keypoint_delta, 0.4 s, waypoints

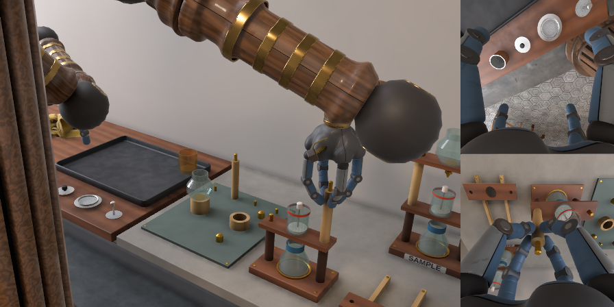R 240 573 1046, 0 100 0, -16 0 99, 21, tips 0 -18 179, 20 0 179, 0 22 180, -21 0 179. L -521 597 1458, 0 100 0, 94 0 -35, 195, tips 0 110 179, 110 0 179, 0 -110 179, -110 0 179. Base. Camera 1592, 1 41 91, 100 -2 0

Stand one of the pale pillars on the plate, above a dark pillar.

R500501500504501479497501522t500486500i514500499m500513499r486500499 L500500500500500500500500500 B500500500
